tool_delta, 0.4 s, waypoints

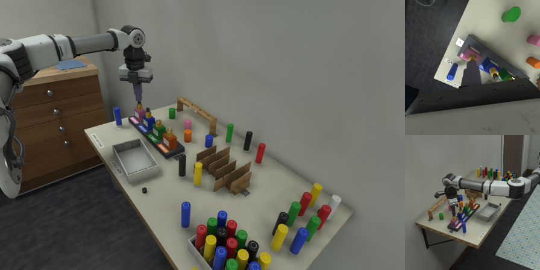R -223 403 827, 1 100 1, 100 0 -8, 0. Base. Camera 521, 4 56 83, 100 -7 0

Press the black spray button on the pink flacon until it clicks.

R500500510500499500500
